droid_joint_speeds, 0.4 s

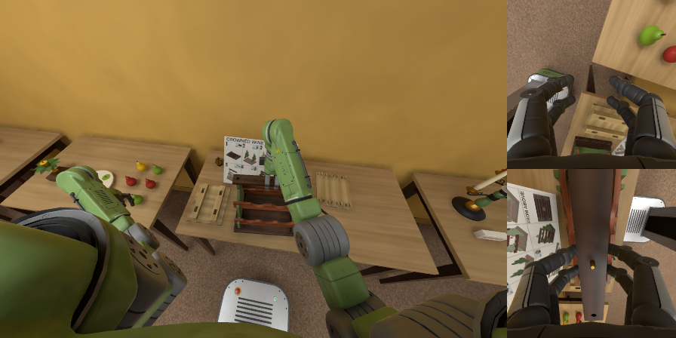R joints -25 3 78 30 121 146 -39, 513 7 331, -1 -1 -100, -100 -10 1, 37, tips 19 -25 145, 18 28 146, -18 28 146, -18 -25 146. L joints 61 9 43 54 131 134 -92, 320 621 215, 0 0 -100, 95 31 0, 51, tips 18 33 147, 18 -34 147, -18 -34 147, -18 34 147. Torso joints 827. Base. Camera 108 15 917, 61 10 -79, 17 -99 0

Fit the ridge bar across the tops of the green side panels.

[-0.01, -0.01, -0.08, 0.06, 0.05, -0.06, 0.05, 0.82, 0.000, 0.000, 0.000, 0.000, 0.000, 0.000, 0.000, 0.000, 0.000, 0.000, 0.000, 0.000, 0.00, 0.00, 0.00, 0.00, 0.00, 0.00, 0.00, 0.59, 0.000, 0.000, 0.000, 0.000, 0.000, 0.000, 0.000, 0.000, 0.000, 0.000, 0.000, 0.000, 0.000, 0.000, 0.000, 0.000]
